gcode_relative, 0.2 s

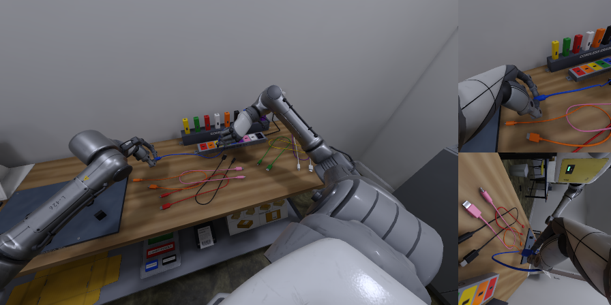R 543 -370 136, 64 53 -56, -61 79 6, 2, tips 16 38 134, 17 64 136, 7 48 67, -11 47 60. L 648 -133 98, -13 -38 -92, -94 35 -1, 0, tips 18 -41 122, 24 -61 124, 7 -49 68, -11 -47 60. Base. Head -40 42. Camera 119 -57 554, 56 -48 -68, -65 -76 0

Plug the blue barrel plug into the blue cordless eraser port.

T1 G91 G1 X7.5 Y-23.1 Z-6.1 A-0.6 B1.0 C-7.5 S0.0
T2 G91 G1 X-11.3 Y-13.9 Z12.2 A-7.3 B2.7 C1.9 S0.0
